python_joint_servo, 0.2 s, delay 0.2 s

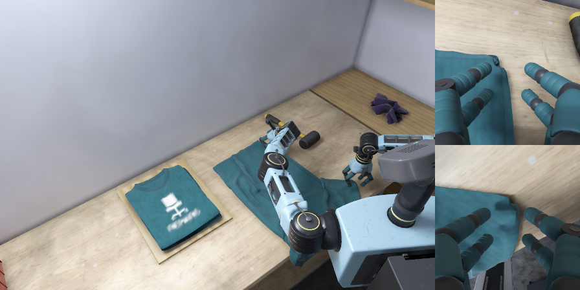R joints 94 36 -105 103 -90 77 -19, 452 -112 923, 0 -1 -100, -6 -100 1, 37, tips 18 -27 131, 19 26 131, -19 26 131, -19 -26 131. L joints 85 15 -106 47 -124 57 -1, 741 213 931, 60 29 -74, 58 -80 16, 37, tips 19 27 131, 19 -26 132, -19 -26 131, -19 26 131. Torso joints 718. Base. Camera -397 480 2049, 71 -1 -71, -7 -100 -5
right.servo_j([1.632, 0.623, -1.829, 1.806, -1.578, 1.348, -0.328])
right.gripper.move(0.037)
right.move_thumb(0.018, -0.027, 0.131)
right.move_index(0.019, 0.026, 0.131)
right.move_middle(-0.019, 0.026, 0.131)
right.move_ring(-0.019, -0.026, 0.131)
left.servo_j([1.484, 0.255, -1.844, 0.816, -2.172, 0.989, -0.010])
left.gripper.move(0.037)
left.move_thumb(0.019, 0.027, 0.131)
left.move_index(0.019, -0.026, 0.132)
left.move_middle(-0.019, -0.026, 0.131)
left.move_ring(-0.019, 0.026, 0.131)
torso.move(0.718)
base.move(0.000, 0.000, 0.000)

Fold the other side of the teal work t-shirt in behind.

right.servo_j([1.596, 0.621, -1.850, 1.790, -1.612, 1.314, -0.325])
right.move_middle(-0.019, 0.027, 0.131)
right.move_ring(-0.019, -0.027, 0.131)
left.servo_j([1.443, 0.223, -1.853, 0.759, -2.185, 0.953, -0.003])
